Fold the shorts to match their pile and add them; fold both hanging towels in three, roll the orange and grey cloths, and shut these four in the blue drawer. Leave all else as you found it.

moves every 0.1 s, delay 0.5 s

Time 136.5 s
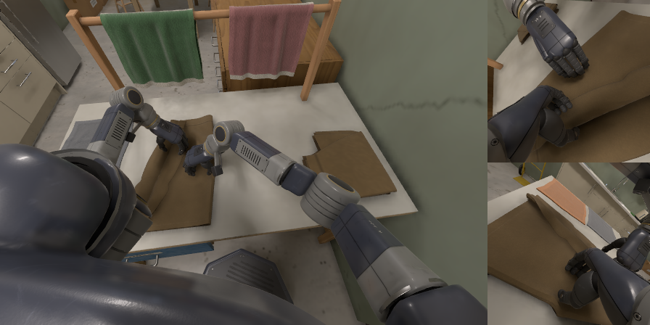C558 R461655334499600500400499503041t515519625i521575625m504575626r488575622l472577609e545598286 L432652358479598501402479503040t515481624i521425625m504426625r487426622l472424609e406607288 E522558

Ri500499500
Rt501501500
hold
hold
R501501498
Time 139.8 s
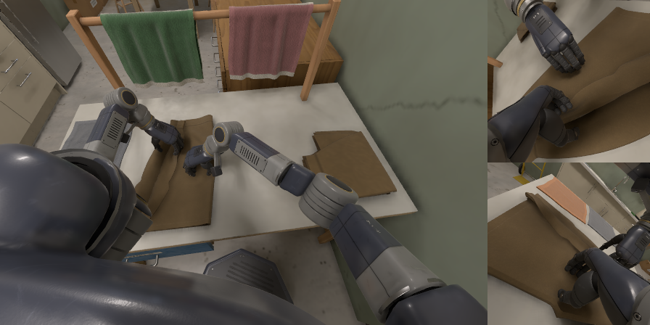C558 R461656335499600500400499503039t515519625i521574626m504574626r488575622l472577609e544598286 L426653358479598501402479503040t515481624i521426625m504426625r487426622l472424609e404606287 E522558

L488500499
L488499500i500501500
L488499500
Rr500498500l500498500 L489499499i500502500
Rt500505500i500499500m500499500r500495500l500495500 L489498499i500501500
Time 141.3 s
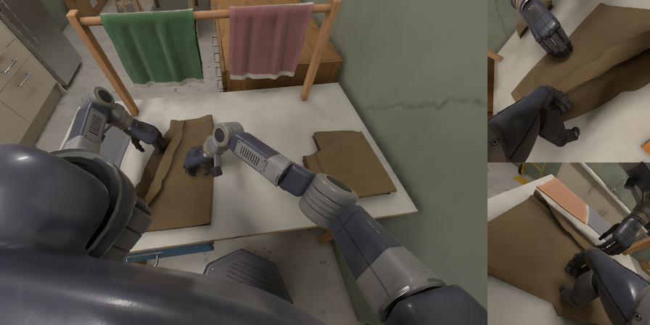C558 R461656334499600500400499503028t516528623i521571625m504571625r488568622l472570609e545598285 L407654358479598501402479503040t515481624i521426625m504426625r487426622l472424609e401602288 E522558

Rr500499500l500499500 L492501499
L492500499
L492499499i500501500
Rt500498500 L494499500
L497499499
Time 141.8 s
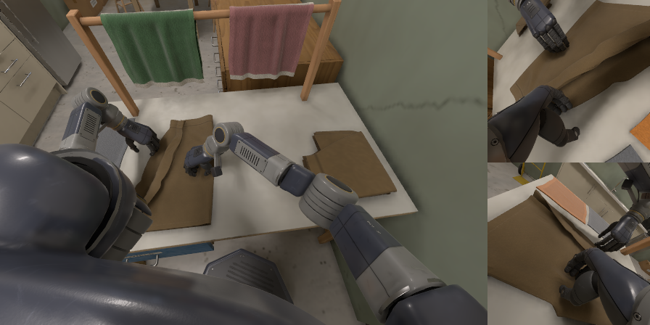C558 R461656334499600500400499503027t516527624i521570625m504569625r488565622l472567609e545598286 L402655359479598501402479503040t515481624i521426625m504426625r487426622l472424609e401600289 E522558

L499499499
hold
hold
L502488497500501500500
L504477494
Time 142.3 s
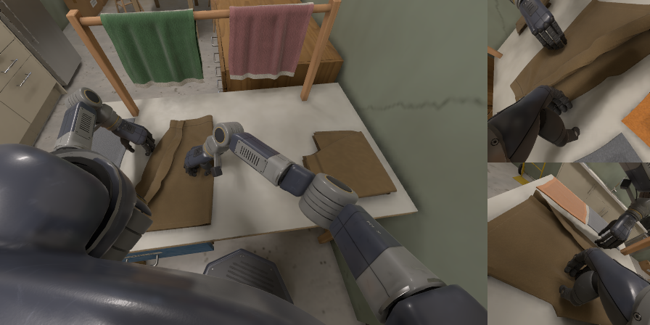C558 R461656334499600500400499503027t516527624i521569625m504569625r488564622l472566609e545598285 L398655359479598501402479503040t515481624i521426625m504426625r487426622l472424609e400599290 E522558

L506473493500502500500
L509475493500502500500
L514482494500502500500
L521491494
L530496494
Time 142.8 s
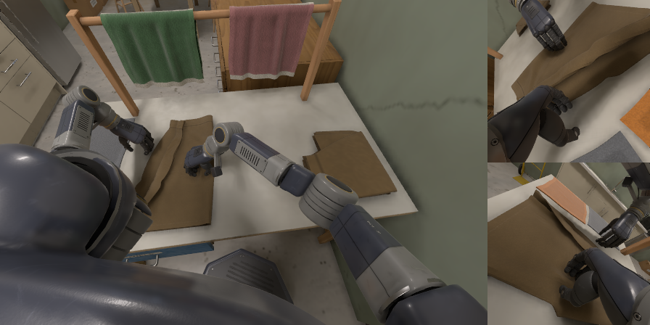C558 R461656334499600500400499503027t516527624i521569625m504569625r488564622l472566609e545598285 L398650358479598501402479504040t515481624i521426625m504426625r487426622l472424609e399598289 E522558

L537497493e506510495
L541497493e506510496
L540498493
L534500494
L528503496
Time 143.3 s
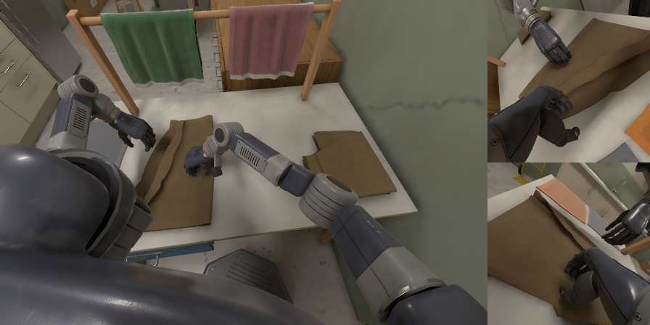C558 R461656334499600500400499503027t516527624i521569625m504569625r488564622l472566609e545598285 L408642355479598502403479507040t515481624i521426625m504426625r487426622l472424609e400601286 E522558

L521511497
L515519497
L510523498
L507523499
L504514499
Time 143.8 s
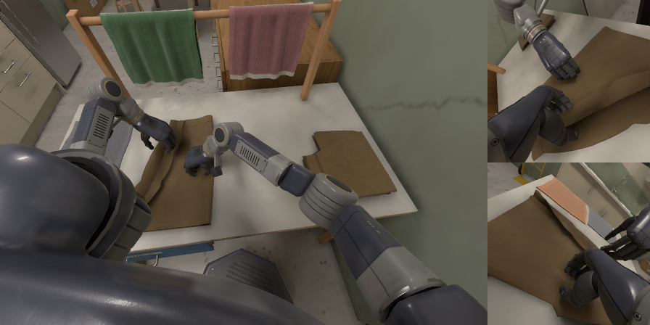C558 R461656334499600500400499503027t515527624i521569625m504569625r488564622l472566609e544598286 L427642352479598501403479507040t515481624i521426625m504426625r487426622l472424609e403606285 E522558

hold
hold
L500499498
hold
L497499499
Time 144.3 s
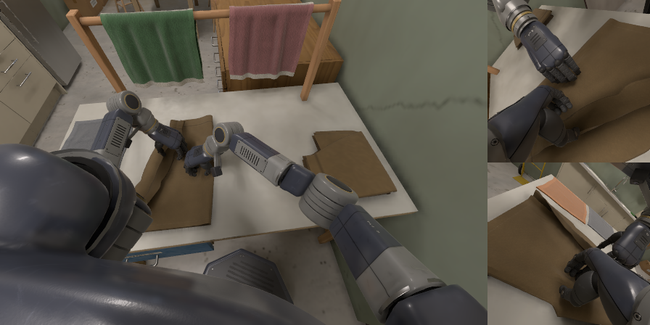C558 R461656334499600500400499503027t516527624i521569625m504569625r488564622l472566609e544598285 L432653352479598501402479507040t515481624i521426625m504426625r487426622l472424609e408611283 E522558

L494499500
L492499500
L492500499
L491499499
L490499499e495495500
L490499499e495494500
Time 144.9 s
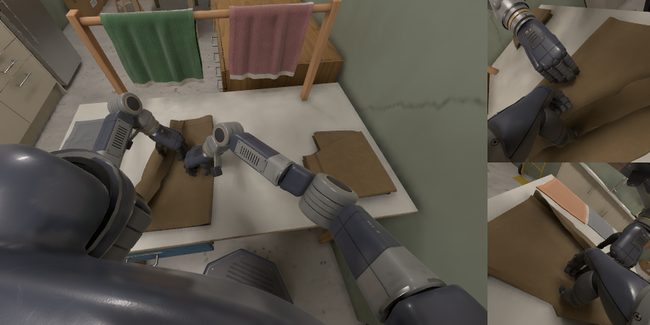C558 R460656334499600500400499503027t515527624i521569625m504569625r488564622l472566609e544598286 L431653352479598501402479507040t515481624i521426625m504426625r487426622l472424609e407611283 E522558

L489500499
R502504499 L488500500
L488499500
L488499500
L487499500
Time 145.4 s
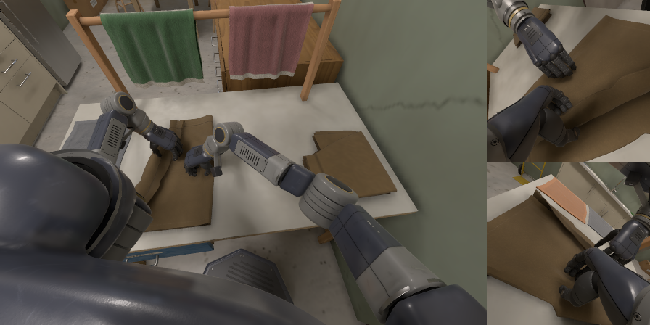C558 R461656334499600500400499503027t516527624i521569625m504569625r488564622l472566609e544598285 L426653352479598501402479507040t515481624i521426625m504426625r487426622l472424609e405609282 E522558

L487499499
L487499499
R503503498 L487500500
L487500500
L487499500
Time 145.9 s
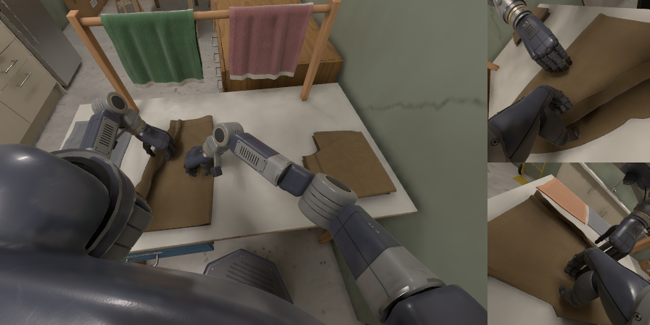C558 R460656335499600500400499503027t516527624i521569625m504568625r488564622l472566609e544598286 L419653352479598501402479507040t515481624i521426625m504426625r487426622l472424609e404608283 E522558

L487499500
L487499500
R502504499 L487499500
L488499500
L488499500
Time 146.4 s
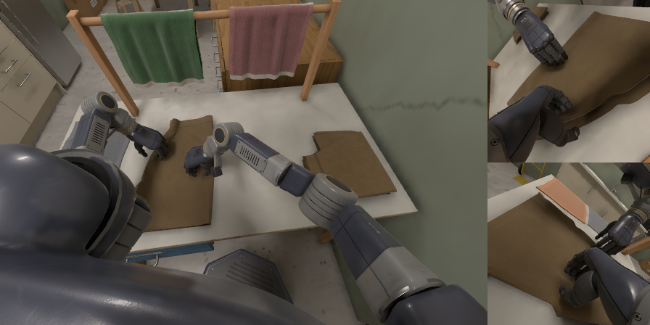C558 R461656334499600500400499503027t516527624i521569625m504569625r488564622l472566609e544598285 L411654353479598501402479507040t515481624i521426625m504426625r487426622l472424609e402606283 E522558

L488499500
L489499500
R503504498 L490500499
L490499499
L491499500
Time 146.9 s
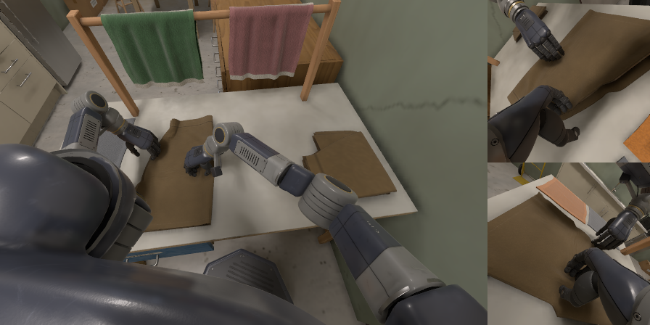C558 R460656335499600500400499503027t516526624i521569625m504568625r488564622l472566609e544598286 L404653353479598501402479507040t515481624i521426625m504426625r487426622l472424609e401603284 E522558

L492499500
L493499500
L493499499e496494502
hold
L499499499
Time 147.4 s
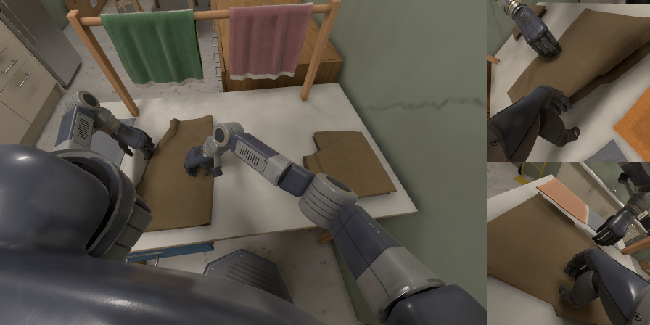C558 R461656335499600500400499503027t516527624i521569625m504568625r488564622l472566609e544598285 L398653353479598502402479507040t515481624i521426625m504426625r487426622l472424609e400601285 E522558

hold
hold
hold
hold
L501500499
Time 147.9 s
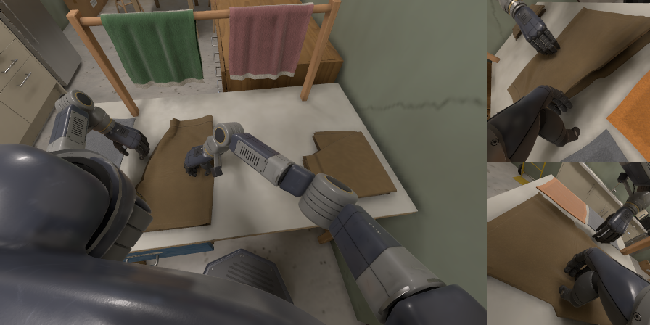C558 R461656335499600500400499503027t516527624i521569625m504568625r488564622l472566609e545598286 L395653354479598501402479507040t515481624i521426625m504426625r487426622l472424609e398599286 E522558

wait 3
L502492504500499500500
L504485510500497500500
L507481513501495500500
L508480514501495500500
L509481515500495500500
L511484517500494499500
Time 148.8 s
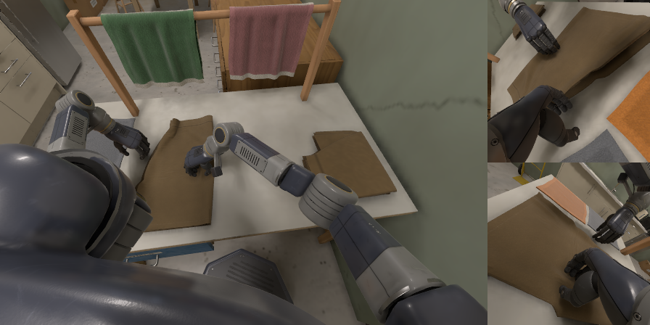C558 R461656335499600500400499503027t516527624i521569625m504568625r488564622l472566609e545598286 L395653354479598501402479507040t515481624i521426625m504426625r487426622l472424609e398599286 E522558

L514490519500494500500
L517495521500495500500
L521497523500496500500
L525497524500496500500e509493520
L528497525501495500500e510494520
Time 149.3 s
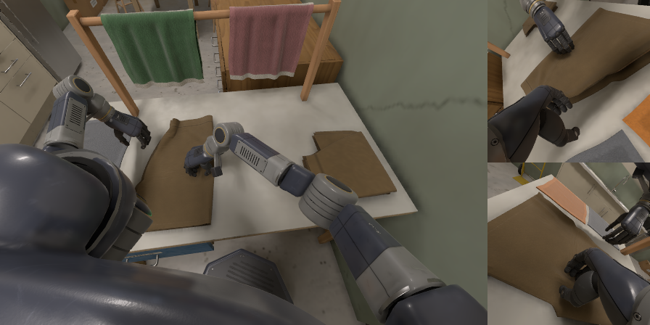C558 R461656335499600500400499503027t516527624i521569625m504568625r488564622l472566609e545598286 L399644362479598500402479498040t515481624i521426625m504426625r487426622l472424609e399595293 E522558

L530498524501495500500e512496520
L530498523500496500500
L529498521500496500500
L526499518501495500500
L522500515501496500500
